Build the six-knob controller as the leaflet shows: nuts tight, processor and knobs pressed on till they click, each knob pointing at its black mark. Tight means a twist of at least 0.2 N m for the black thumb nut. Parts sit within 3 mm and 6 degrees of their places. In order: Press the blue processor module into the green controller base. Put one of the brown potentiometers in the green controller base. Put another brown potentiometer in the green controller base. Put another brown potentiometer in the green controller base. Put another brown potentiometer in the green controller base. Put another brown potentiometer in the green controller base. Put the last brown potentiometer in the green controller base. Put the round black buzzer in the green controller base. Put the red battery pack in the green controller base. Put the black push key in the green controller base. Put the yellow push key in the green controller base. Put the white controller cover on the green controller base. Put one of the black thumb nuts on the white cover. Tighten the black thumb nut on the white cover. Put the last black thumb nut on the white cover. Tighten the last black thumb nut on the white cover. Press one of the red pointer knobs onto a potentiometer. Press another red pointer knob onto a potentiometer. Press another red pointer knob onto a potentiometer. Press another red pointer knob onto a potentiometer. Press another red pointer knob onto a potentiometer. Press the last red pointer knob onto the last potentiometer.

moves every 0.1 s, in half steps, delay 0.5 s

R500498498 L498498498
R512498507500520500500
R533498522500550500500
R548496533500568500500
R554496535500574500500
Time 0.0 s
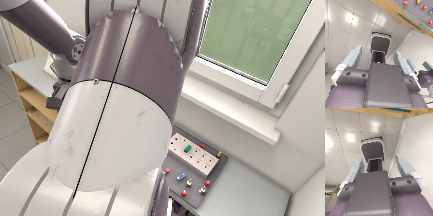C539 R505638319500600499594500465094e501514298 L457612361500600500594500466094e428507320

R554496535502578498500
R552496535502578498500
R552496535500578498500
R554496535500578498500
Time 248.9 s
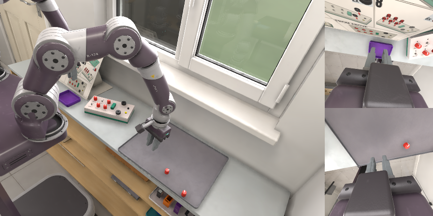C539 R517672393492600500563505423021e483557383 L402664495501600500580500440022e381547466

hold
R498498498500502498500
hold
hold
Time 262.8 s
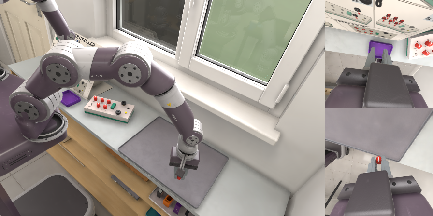C539 R534671369501600500599499489016e487559371 L402664495500600500580500440022e381547466

R399494592
R399494590
R399494590502502504500
R401492591
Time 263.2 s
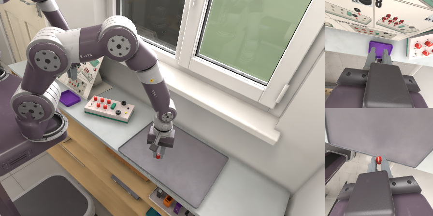C539 R514670389501600499599499488016e477551383 L402664495500600500580500440022e381547466

R399494590504502502500
R401494591504502502500
R399494592502502502500
R399492592502502504500
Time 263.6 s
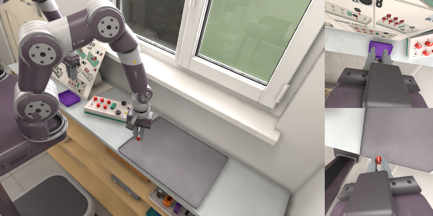C539 R493668408501600499599498486016e465547395 L402664495500600500580500440022e381547466

R399492590502502504500
R399494590
R399494590502502502500
R403494589
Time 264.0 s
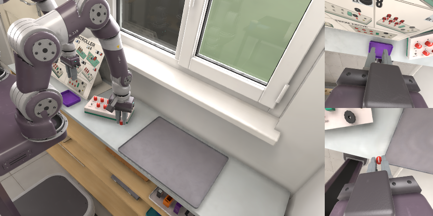C539 R473667428501600499599498484016e452546407 L402664495500600500580500440022e381547466

R409498581502502504500
R428512562
R454524539502502502500
R477528519
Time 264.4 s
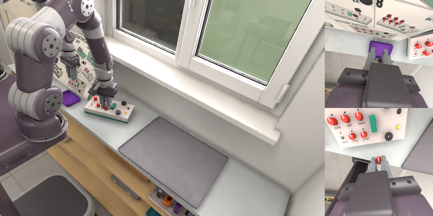C539 R454666445501600499598499483016e442547415 L401664495500600500580500440022e381547466

R492526506
R500518498
R500506498
hold
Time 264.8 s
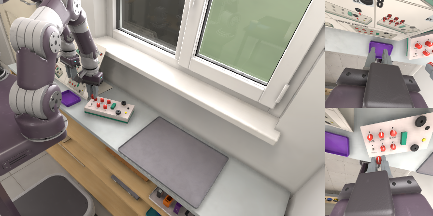C539 R435667463501600499598499481016e431553425 L401664496501600500580500440022e381547466

hold
R500500498
hold
hold
